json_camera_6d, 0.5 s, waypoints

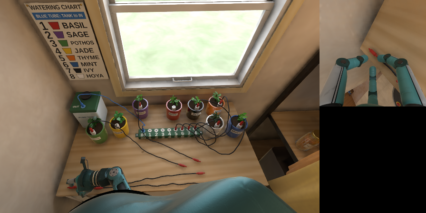R -397 379 746, -69 47 55, 72 41 56, 28, tips 0 -22 152, 19 11 153, -19 11 153. Base. Head -40 52. Camera 874, 0 -62 -78
{"arm": {"position": [-0.397, 0.379, 0.746], "rotation": [-0.042, -0.785, 0.618, 0.719, 0.406, 0.564], "gripper": 0.028, "thumb": [0.000, -0.022, 0.152], "index": [0.019, 0.011, 0.153], "middle": [-0.019, 0.011, 0.153]}, "base": [0.000, 0.000, 0.000], "head": [-0.702, 0.900]}

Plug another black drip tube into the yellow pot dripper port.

{"arm": {"position": [-0.440, 0.403, 0.777], "rotation": [-0.059, -0.776, 0.627, 0.719, 0.403, 0.566], "gripper": 0.028, "thumb": [0.000, -0.022, 0.152], "index": [0.019, 0.011, 0.153], "middle": [-0.019, 0.011, 0.153]}, "base": [0.000, 0.000, 0.000], "head": [-0.700, 0.900]}
